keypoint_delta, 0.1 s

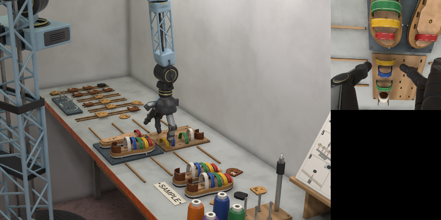R 5 950 2149, -1 100 0, -48 -1 88, 76, tips 0 -51 176, 30 123 159, 0 49 178, -30 125 157. Base. Camera 1020, 0 36 93, 100 -1 0

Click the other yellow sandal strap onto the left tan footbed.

R498532500505500495500501503t500500500i500502498r500500500 B500500500
